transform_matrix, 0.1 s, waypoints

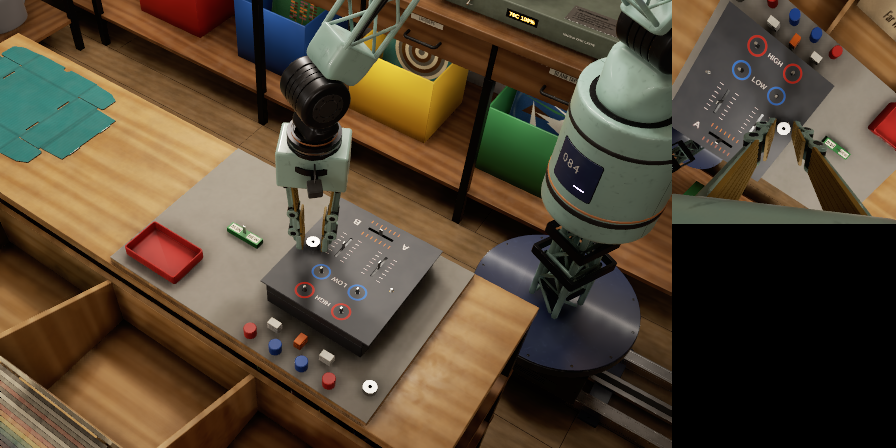R 813 -22 102, 0 0 -100, 81 -58 0, 33. Base. Camera 1253 761 1154, -35 -56 -75, -87 49 4
matrix: 0.581 0.814 -0.003 0.813 0.814 -0.581 0.001 -0.022 -0.001 -0.004 -1.000 0.102; gripper: 0.033
base: 0.000 0.000 0.000

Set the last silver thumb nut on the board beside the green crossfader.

matrix: 0.809 0.587 -0.003 0.813 0.587 -0.809 0.002 -0.022 -0.001 -0.004 -1.000 0.102; gripper: 0.000
